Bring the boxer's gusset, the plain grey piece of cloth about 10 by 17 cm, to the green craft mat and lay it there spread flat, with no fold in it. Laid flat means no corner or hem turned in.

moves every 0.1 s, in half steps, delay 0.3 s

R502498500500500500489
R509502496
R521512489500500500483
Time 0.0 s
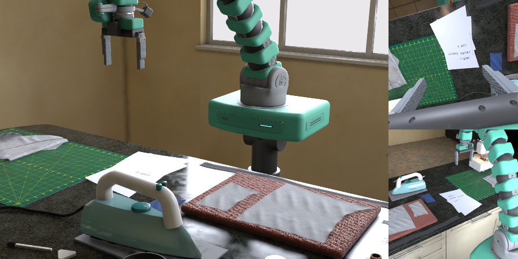C517 R449565616500600500582500443110e493491657

R543526477
R562538464500498500489
R573546454
R580554452500498500489
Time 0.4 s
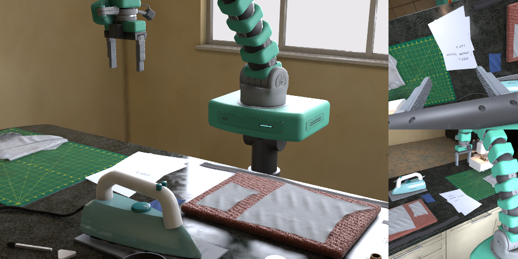C517 R452568614500600500582500443088e494491656

R582554450500498500500
R587556449500498498489
R583556448
R583554448498498500490
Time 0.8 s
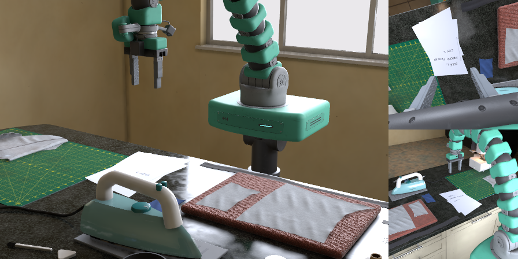C517 R467579605499600500583501444066e503493650

R584556451
R583554448498498500489
R583554448
R583554448500498500500
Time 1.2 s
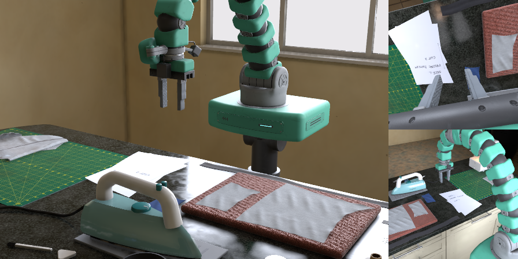C517 R485591594500600500584500446045e514498640

R583554448
R583554448
R582554450
R577552453
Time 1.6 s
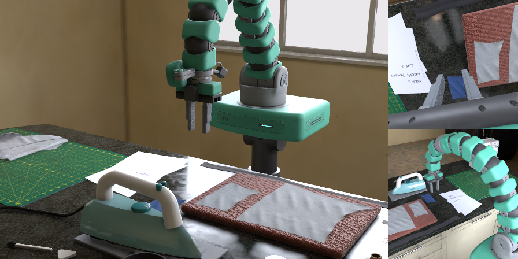C517 R500602584500600501584501446034e524505630

R564540458
R547526468
R525514481
hold
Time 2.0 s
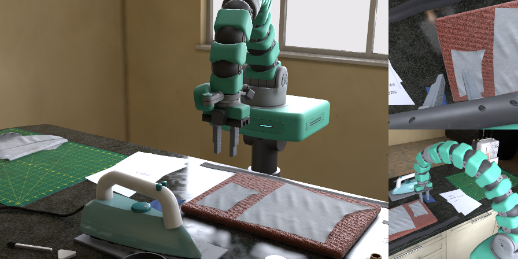C517 R517615574500600502584501446034e535514620

R502498500
hold
hold
hold
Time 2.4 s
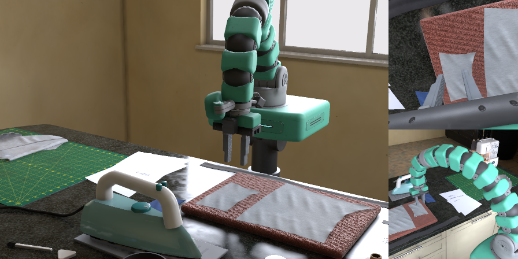C517 R524619569500600501584501447034e539518616

hold
R501494502
hold
hold
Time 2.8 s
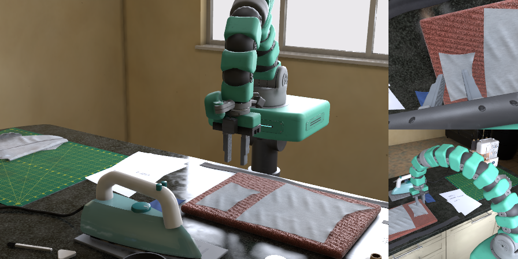C517 R524619569500600500584500446034e539518617

R500498500
hold
R500500500
R504516499
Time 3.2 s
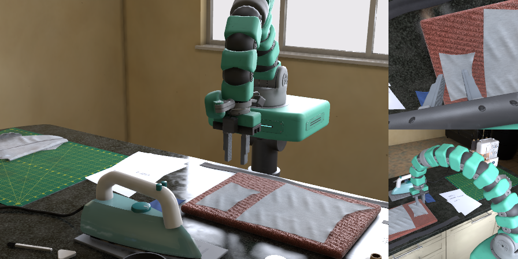C517 R524618569500600500584500446034e539518617

R507534498
R509554496
R509562496
R507556496498502501500
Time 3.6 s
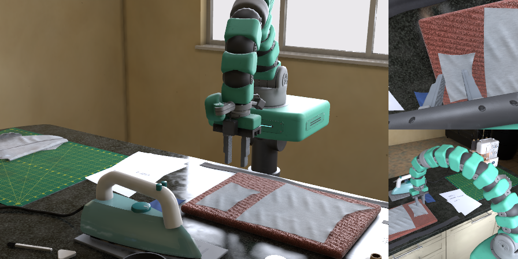C517 R524620569500600500584500446034e539519616

R502544499
R501532502
R500520502500500500490
R502508500
